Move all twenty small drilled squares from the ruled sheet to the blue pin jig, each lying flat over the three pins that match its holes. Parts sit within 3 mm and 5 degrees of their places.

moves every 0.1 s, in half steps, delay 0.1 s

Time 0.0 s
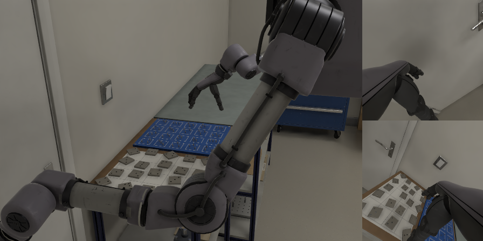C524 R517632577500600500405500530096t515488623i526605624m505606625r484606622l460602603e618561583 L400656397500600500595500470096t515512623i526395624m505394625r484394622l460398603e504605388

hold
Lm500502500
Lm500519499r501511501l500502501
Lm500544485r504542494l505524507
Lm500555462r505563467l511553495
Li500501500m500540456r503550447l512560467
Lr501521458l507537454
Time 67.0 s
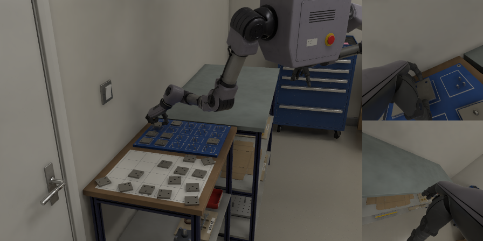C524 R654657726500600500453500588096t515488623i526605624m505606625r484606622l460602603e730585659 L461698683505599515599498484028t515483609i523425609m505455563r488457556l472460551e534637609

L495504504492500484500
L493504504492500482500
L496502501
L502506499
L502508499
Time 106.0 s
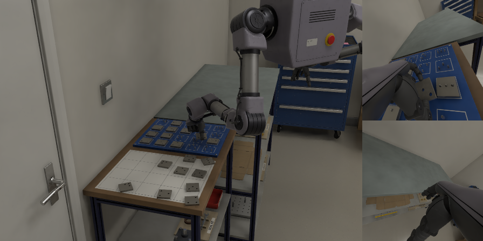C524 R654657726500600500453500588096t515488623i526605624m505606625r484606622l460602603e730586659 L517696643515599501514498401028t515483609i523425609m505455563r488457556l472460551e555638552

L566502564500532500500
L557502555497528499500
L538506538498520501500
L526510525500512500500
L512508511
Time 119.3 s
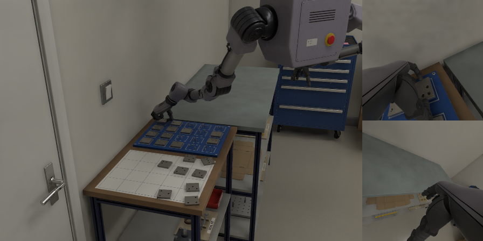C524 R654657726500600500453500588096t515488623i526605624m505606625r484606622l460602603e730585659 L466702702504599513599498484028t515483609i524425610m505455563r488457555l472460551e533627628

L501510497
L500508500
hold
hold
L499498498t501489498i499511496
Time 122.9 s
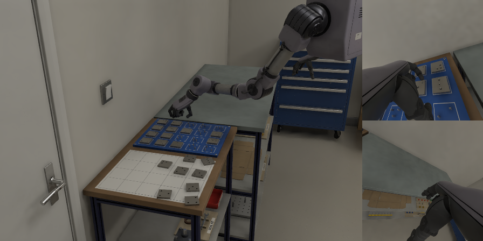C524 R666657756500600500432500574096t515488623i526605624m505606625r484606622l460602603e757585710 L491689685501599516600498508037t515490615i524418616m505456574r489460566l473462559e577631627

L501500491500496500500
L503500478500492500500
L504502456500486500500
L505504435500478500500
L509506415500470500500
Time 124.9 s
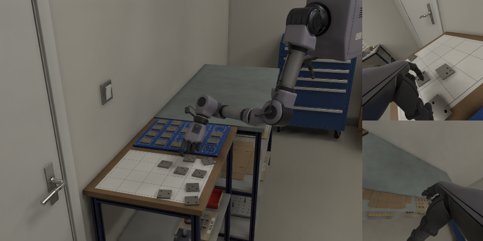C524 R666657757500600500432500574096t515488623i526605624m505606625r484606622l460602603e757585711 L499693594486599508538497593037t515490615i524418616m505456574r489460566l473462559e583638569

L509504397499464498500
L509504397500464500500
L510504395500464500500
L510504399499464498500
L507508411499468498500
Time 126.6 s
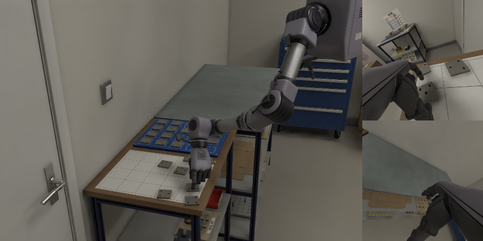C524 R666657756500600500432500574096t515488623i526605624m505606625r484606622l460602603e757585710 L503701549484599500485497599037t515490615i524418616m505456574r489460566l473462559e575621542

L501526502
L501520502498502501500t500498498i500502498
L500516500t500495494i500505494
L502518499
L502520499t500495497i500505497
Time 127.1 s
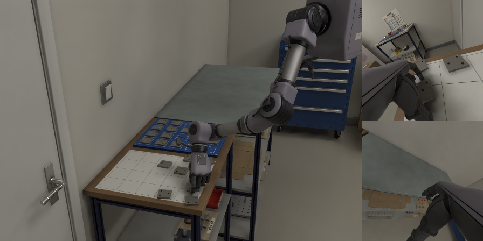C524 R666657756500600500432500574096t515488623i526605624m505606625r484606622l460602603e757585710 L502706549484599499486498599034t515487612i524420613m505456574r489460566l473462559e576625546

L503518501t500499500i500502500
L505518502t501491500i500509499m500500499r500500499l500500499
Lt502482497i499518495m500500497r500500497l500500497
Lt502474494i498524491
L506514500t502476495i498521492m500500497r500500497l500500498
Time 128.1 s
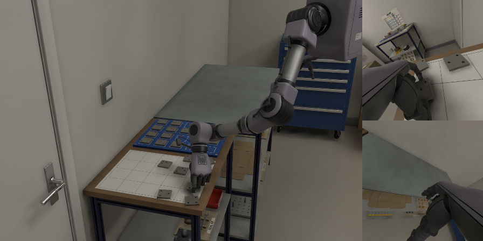C524 R667657757500600500432500574096t515488623i526605624m505606625r484606622l460602603e757586711 L503705550485599500487498599027t514482608i524424609m505456568r489460560l473462554e576624545

L494462544500524500500t503485496i499515495m500500497l500499498
L493474560500530500500t503486497i499514496m500500497r500499498l500499498
L492484570500536500500t503487497m500499498r500499499
L493492572500538500500i499513496r500499499l500499499
L491498573500538500500m500499499r500498499
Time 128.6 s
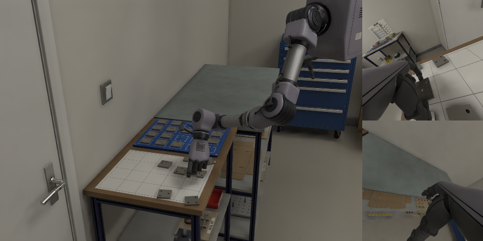C524 R666657757500600500432500574096t515488623i526605624m505606625r484606622l460602603e757585711 L501696563485599504511498599027t514483609i523425609m505456563r488459557l472461551e578625545

L491500573500538500500t502488497i499511497
L492500575500540500500
L491500573503538501500t502489497i499510497
L491500573503538501500
L490498571500538500500i499509497
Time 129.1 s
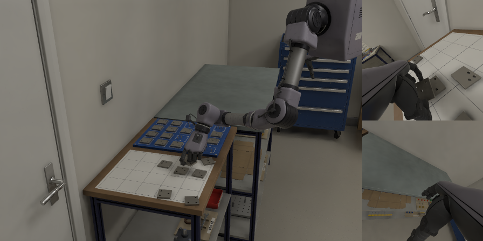C524 R666657757500600500432500574096t515488623i526605624m505606625r484606622l460602603e757586710 L499696583487599509546498589028t514483609i523425610m505455562r488457556l472460551e583633555

L491500573500538500500t502490497
L491500573501538502500
L492500570501538502500
L491500573502538499500
L491498573502538499500
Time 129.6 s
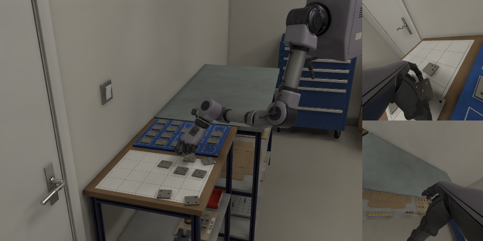C524 R666657756500600500432500574096t515488623i526605624m505606625r484606622l460602603e757586710 L497696603491599512574498567028t514483609i523425610m505455562r488457556l472460551e586638566

L490498571500538500500
L491500573500538500500
L489498573503538501500
L489498573503538501500
L491498573500538500500
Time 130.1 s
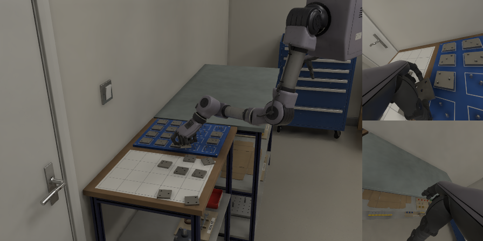C524 R666657757500600500432500574096t515488623i526605624m505606625r484606622l460602603e757586710 L495696623496599515593498537028t514483609i523425610m505455562r488457556l472460551e586640577

L492500575500538500500
L491500573502538499500
L490498571502538499500
L490498565501534502500
L494500555501528502500
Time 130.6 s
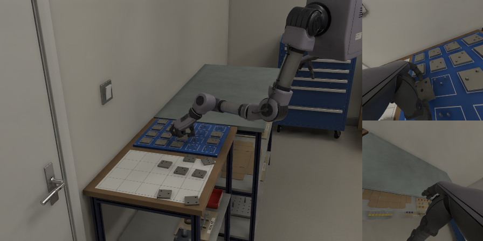C524 R666657756500600500432500574096t515488623i526605624m505606625r484606622l460602603e757586710 L493696643502599515600497501028t514483609i523425610m505455562r488457556l472460551e583641589

L496506537500520500500
L496508525500514500500
L498506511
L499504504502502499500
hold
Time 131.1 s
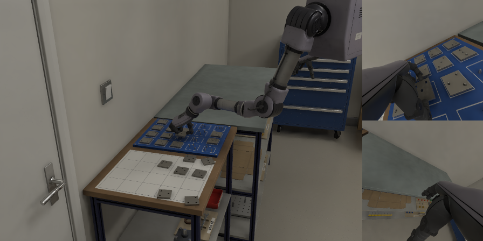C524 R666657757500600500432500574096t515488623i526605624m505606625r484606622l460602603e757586710 L492698653504599514599498484028t514483609i523425610m505455562r488457556l472460551e581640595

hold
hold
hold
L500500500496498493500
L499502503488498483500
L496502508488498483500
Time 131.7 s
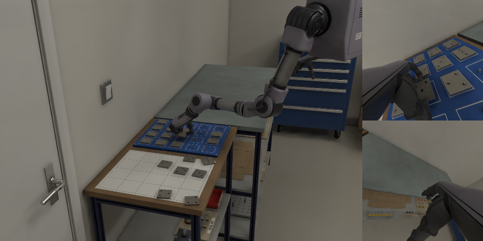C524 R666657756500600500432500574096t515488623i526605624m505606625r484606622l460602603e757585710 L492698653507599514599496484028t514483609i523425610m505455562r488457556l472460551e580640596

L498504505492500490500
L502508499497500497500
L501508497
L500508500
L500508500
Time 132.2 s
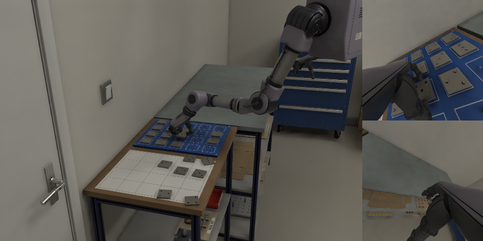C524 R666657756500600500432500574096t515488623i526605624m505606625r484606622l460602603e757585710 L492700653514599508598487485028t514483609i523425610m505455562r488457556l472460551e577638600

L500508500
L500508500
L500510500
L500510500
L500506500
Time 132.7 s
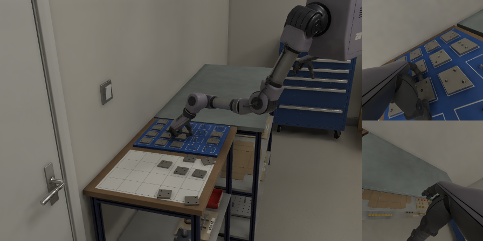C524 R666657757500600500432500574096t515488623i526605624m505606625r484606622l460602603e757585710 L492702654514599508598487485028t514483609i523425610m505455562r488457556l472460551e577638601

hold
hold
L500498500t501495499i500504499
L500496500t500500501i500501500
L500492500503500503500t500501500i500499500
L502488499504502507500
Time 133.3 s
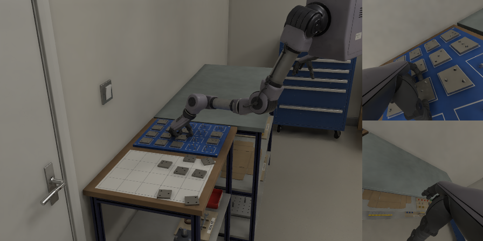C524 R666657756500600500432500574096t515488623i526605624m505606625r484606622l460602603e757585710 L492703654514599508598487485028t514483609i523425610m505455562r488457556l472460551e576638601

L501482497508502512500t500502500i500499500
L501478497512502515500t500504502i500496503m500501505r500502504l500501503
L499476490508500510500t501505504i500493507m500502507r500501505l500501504
L494478481503500503500i500495506m500501508r500501505l500501504
L486486465t501502504m500500506r500501505l500501505
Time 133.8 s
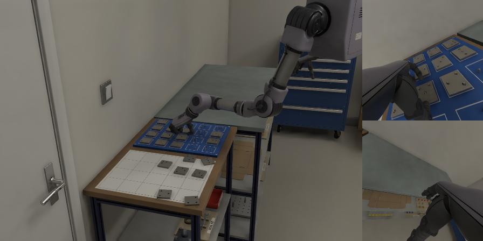C524 R666657756500600500432500574096t515488623i526605624m505606625r484606622l460602603e757585711 L492698653505599515599497484034t514487611i524420613m505456567r488458559l473461553e580640595

L482494443500502500500m500500504r500501505
L480500422500504500500m500500503r500501504l500501503
L474500412
L472500406500502500500
L473498408500502500500l500500501
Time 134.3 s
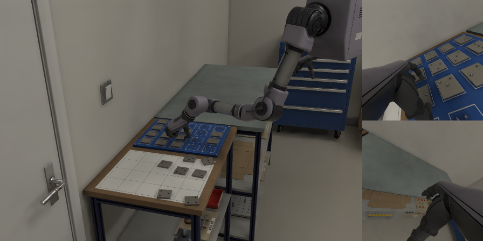C524 R666657757500600500432500574096t515488623i526605624m505606625r484606622l460602603e757585711 L487696636505599515598498482037t515489615i524418616m505457574r489460566l473462559e576638579

L473500408500504500500
L473500408
L473500408500502500500
L475500407500502500500
L476502417500502500500
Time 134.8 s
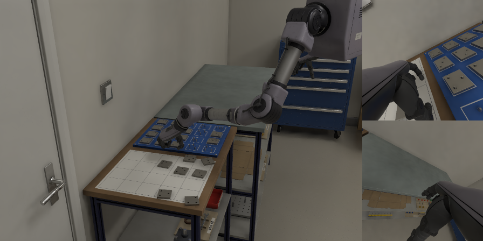C524 R666657757500600500432500574096t515488623i526605624m505606625r484606622l460602603e757585711 L479696611505599515598498479037t515489615i524418616m505457574r489460566l473462560e569629559

L480508431500502500500
L486518452
L492528469
L495522485
L498508494
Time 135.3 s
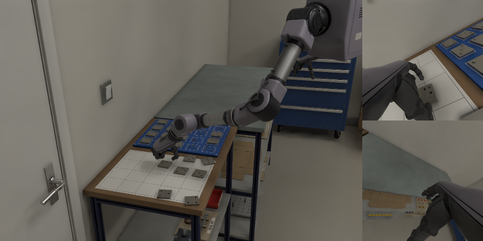C524 R666657756500600500432500574096t515488623i526605624m505606625r484606622l460602603e757585710 L474700595506599515597498478037t515489615i524418616m505457574r489460566l473462560e566623552

hold
hold
L500500500500502500500
hold
L500500500
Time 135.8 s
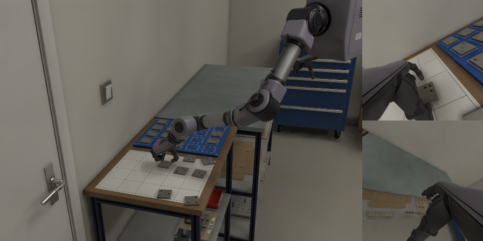C524 R666657757500600500432500574096t515488623i526605624m505606625r484606622l460602603e757585710 L474701594506599515597498477037t515489615i524418616m505457574r489460566l473462560e566623552

L500502500
L503514501
L503526501
L501524502
L501518502t500499498i500501498
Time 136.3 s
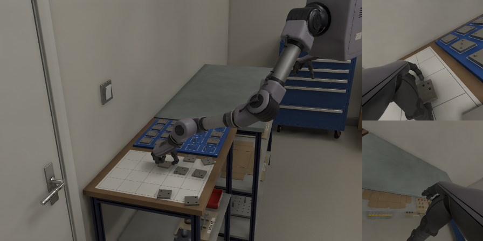C524 R666657757500600500432500574096t515488623i526605624m505606625r484606622l460602603e757585710 L474704594506599515597498477037t515489615i524418616m505457574r489460566l473462560e566624554

L500516500t500495493i500505493
L502518499
L502520499t500495496i500505496
L502518499t500499500i500502500
L504516499t500491500i499508499m500500499r500500499l500500499
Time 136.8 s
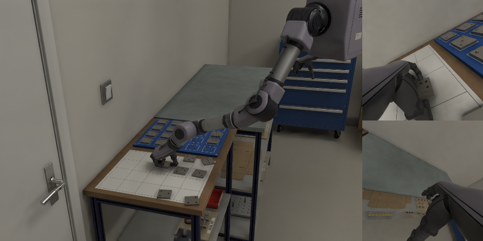C524 R666657756500600500432500574096t515488623i526605624m505606625r484606622l460602603e757585710 L473707594505599515597498477029t516484608i524423609m505457574r489460566l473462560e566626558

L506516498t501482497i499517495m500500497r500500497l500500497
Lt502474494i498523491
L508514497m500500497r500500497l500500497
L506504498t502475493m500500497r500500497l500500498
L506492498t502476494i498521492m500500497l500500498
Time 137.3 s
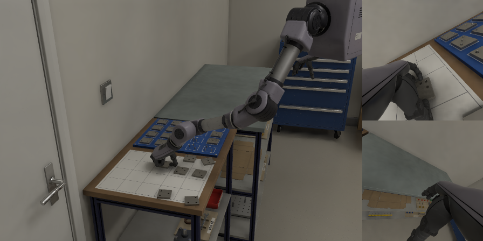C524 R666657756500600500432500574096t515488623i526605624m505606625r484606622l460602603e757586710 L473707594506599515597498477027t515483608i524425609m505457570r489460562l473462556e565626558

L507474502500496500500t502479495i498519493m500500497r500500497l500500498
L507458508500492500500t503482495i498517493m500500497l500499498
L510458518500486500500t504485496i499515494m500500497r500499497l500499498
L517464526500478500500t504486496i499514495m500500497l500499498
L524474534500472500500t503487497i499513496r500499498l500499498
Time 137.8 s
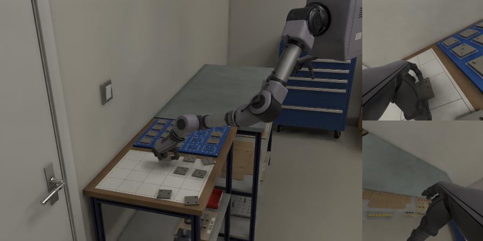C524 R666657756500600500432500574096t515488623i526605624m505606625r484606622l460602603e757585711 L476699597505599515599497485027t514483609i524425609m505457566r488459558l473461553e567625553

L526482538500466500500t502488497i499512496m500499498r500499499
L529492541500464500500i499511497r500499499l500499499
L529498543500464500500t502488497i499510497m500499499r500499499
L528500543500464500500t502489497
L527500542500464500500i499509497
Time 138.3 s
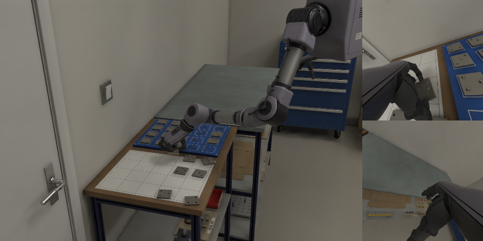C524 R666657756500600500432500574096t515488623i526605624m505606625r484606622l460602603e757585710 L483696607499599516598498518028t514483609i523425609m505455563r488457556l472460551e575631558

L527500542500466500500
L529500541500464500500t503490497
L529500541500464500500
L529500543500464500500
L528500543500464500500
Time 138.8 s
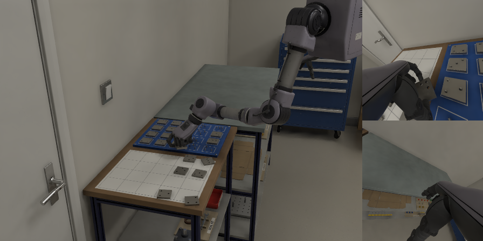C524 R666657757500600500432500574096t515488623i526605624m505606625r484606622l460602603e757586710 L491696618494599515587498550028t515483609i523425609m505455563r488457556l472460551e582639575

L528500543499464498500
L528500543499464498500
L527500542498464501500
L529500541498466501500
L529500543500464500500
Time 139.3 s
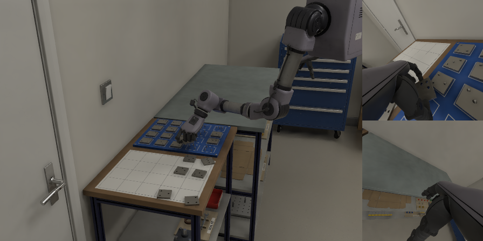C524 R666657756500600500432500574096t515488623i526605624m505606625r484606622l460602603e757586710 L499696629489599512565498576028t516483609i523425609m505455563r488457556l472460551e586642594

L528500543500464500500
L527500542499464498500
L528500543499464498500
L528498543500464500500
L525498536500470500500
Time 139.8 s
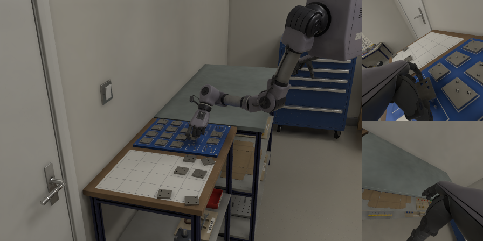C524 R666657757500600500432500574096t515488623i526605624m505606625r484606622l460602603e757586710 L506696641486599507535498594028t516483609i523425609m505455563r488457556l472460551e587640611

L520502529500474500500
L513506521500482500500
L509510514499488498500
L504508507
L501504504502498499500
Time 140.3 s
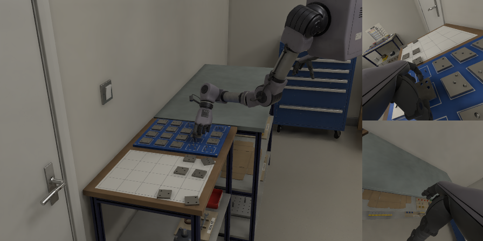C524 R666657756500600500432500574096t515488623i526605624m505606625r484606622l460602603e757586710 L511698647485599504517498599028t516483609i523425609m505455563r488457556l472460551e586636621

hold
L500500500500500500500
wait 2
L500498500502500499500
L499504498511502496500
L499508496521504493500
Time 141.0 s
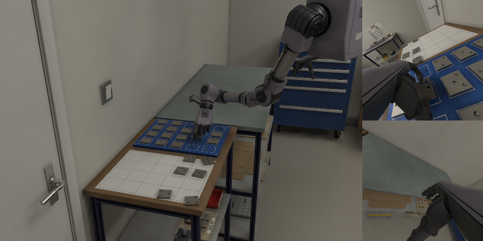C524 R666657757500600500432500574096t515488623i526605624m505606625r484606622l460602603e757585710 L511698647485599505517497599028t516483609i523425609m505455563r488457556l472460551e585636621

L499510496515504495500
L499508498506502498500
L501508502
L500508500
L500510500
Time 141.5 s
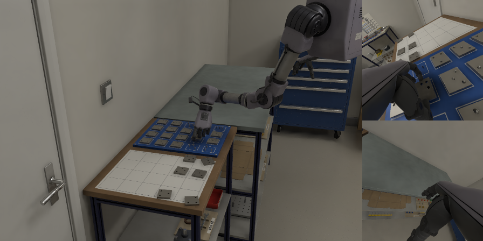C524 R666657757500600500432500574096t515488623i526605624m505606625r484606622l460602603e757585711 L511701647489598515518487597028t516483609i523425609m505455563r488457556l472460551e586638617

L500510500
L500508500
L500506500
L500504500
hold
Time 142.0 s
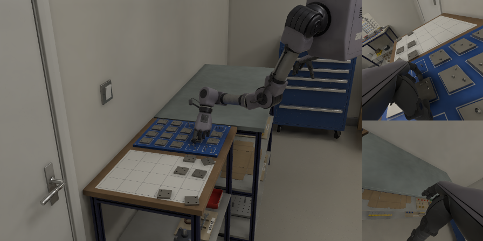C524 R666657757500600500432500574096t515488623i526605624m505606625r484606622l460602603e757585710 L511703647489598515519487597028t516483609i523425609m505455563r488457556l472460551e585637617

hold
L500498500t501495499i500504499
L500496500t500499500i500501500
L500492500496500501500t500501500i500499500
L500488500492498503500
L501482502487496505500t500501500i500498500
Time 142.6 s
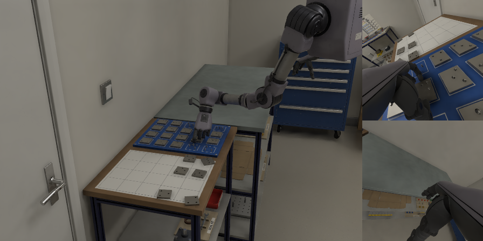C524 R666657756500600500432500574096t515488623i526605624m505606625r484606622l460602603e757585710 L511702647488598513518489598029t516484609i524425609m505455563r488457556l472460551e586637617

L500476500485496505500t500504502i500496504m500501504r500501504l500501503
L497476492489498504500t500505505i500493508m500502507r500501505l501502505
L493480479i500495505m500502507r500501505l501502506
L486486458498498501500t500502503i500498502m500500506r500501505
L480494437500496500500m500499504r500501505l500500503
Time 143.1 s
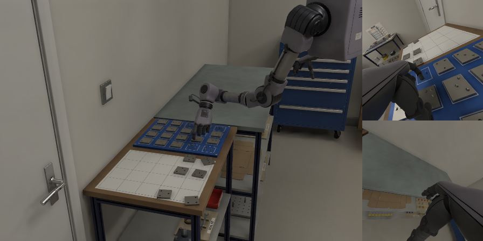C524 R666657757500600500432500574096t515488623i526605624m505606625r484606622l460602603e757585710 L510696644485599505516498599037t515489614i524418616m505458570r488459561l473462557e585637619

L474498418500496500500t500500501m500499503r500501504l500500502
L469500405500496500500
L468500399500494500500m500500501
L469500398500494500500
L471500402500496500500
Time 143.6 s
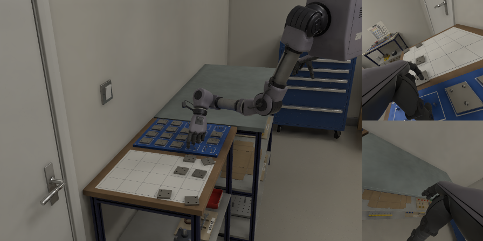C524 R666657756500600500432500574096t515488623i526605624m505606625r484606622l460602603e757585711 L502696620485599504512498599037t515489615i524418616m505457574r489460566l473462559e581640602

L471500402500496500500
L468498399500494500500
L468498399500494500500
L468498401500496500500
L470500400500496500500
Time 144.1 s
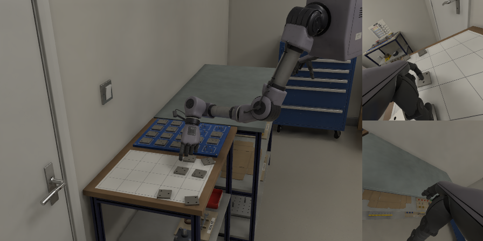C524 R666657757500600500432500574096t515488623i526605624m505606625r484606622l460602603e757585711 L493696592485599504507497600037t515489615i524418616m505457574r489460566l473462559e574637579

L470500400498494501500
L468500401498494501500
L468498401500496500500
L469498398500496500500
L469498398500494500500
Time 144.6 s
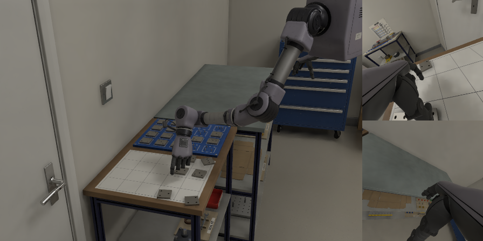C524 R666657757500600500432500574096t515488623i526605624m505606625r484606622l460602603e757585711 L484696565484599503503498600037t515489615i524418616m505457574r489460566l473462559e567628561

L469500405500494500500
L473502414
L477506426500496500500
L484518448
L489526468
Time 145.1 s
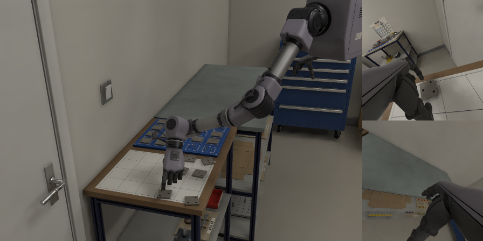C524 R666657756500600500432500574096t515488623i526605624m505606625r484606622l460602603e757585711 L477697542485599502498497600037t515489615i524418616m505457574r489460566l473462559e561620553

L497522484
L501510496
L500502500
hold
hold
L501514502
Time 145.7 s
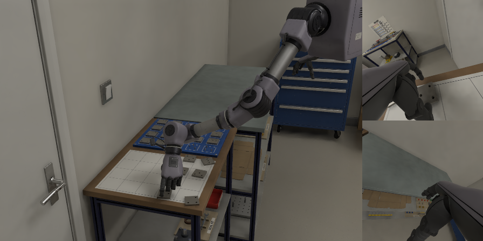C524 R666657756500600500432500574096t515488623i526605624m505606625r484606622l460602603e757585710 L476701539484599502498497600037t515489615i524418616m505457574r489460566l473462559e559621556

L501526502
L501526502
L500518500t500498498i500502498
L500514500t500495494i500505494
L503518501t500495494i500505495
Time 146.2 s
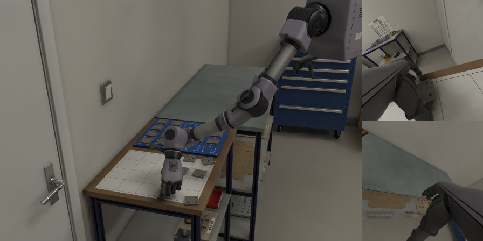C524 R666657756500600500432500574096t515488623i526605624m505606625r484606622l460602603e757585710 L476706539484599502498498600035t515488614i524419614m505457574r489460566l473462559e558623561

L503520501t500496496i500505497
L503520501t500501501i500505499
Lt501491500i500508499m500500499r500500499l500500499
Lt502482497i499516495m500500497r500500497l500500498
Lt503474494i498523491l500500497
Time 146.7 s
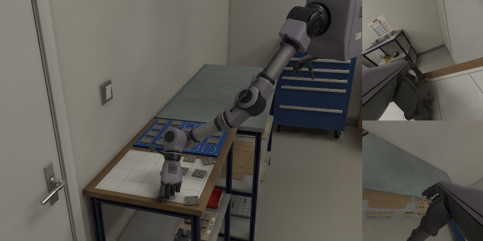C524 R666657756500600500432500574096t515488623i526605624m505606625r484606622l460602603e757585710 L475707538484599502498498600028t514484608i524424609m505457573r489460565l473462559e557623564

L509514501m500500497r500500497
L508504499m500500497r500500497l500500498
L509492501t503477495i498521493m500500497l500500498
L509474508497502499500t503479495i499519493m500500497r500500497l500500498
L506460517498506501500t503482495i498518493m500500497l500499498
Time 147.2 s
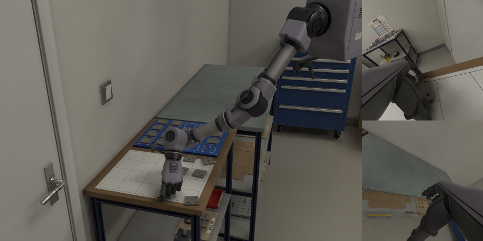C524 R666657757500600500432500574096t515488623i526605624m505606625r484606622l460602603e757586710 L476706539485599502498498600027t513482609i524425610m505456568r489460560l473462555e558623562

L508456535500514500500t504484496i499516494m500500497r500499497l500499498
L517462556502524499500t504485496i499515495m500500497l500499498
L523474574502530499500t503486496i499514495m500500497r500499498l500499498
L527482586500534500500t503487497i499513496m500499498r500499499
L529490591500536500500r500499499l500499499
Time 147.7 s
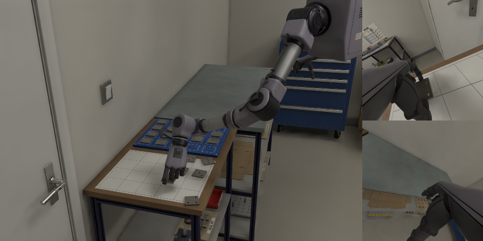C524 R666657756500600500432500574096t515488623i526605624m505606625r484606622l460602603e757585711 L480697553485599505517498598027t514483609i524425610m505456564r488458557l472461552e565622550

L529498590501536497500t502488497m500499499r500499499
L526500588502536499500i499512496
L527500590500538500500
L529500591500538500500
L527500590502536499500
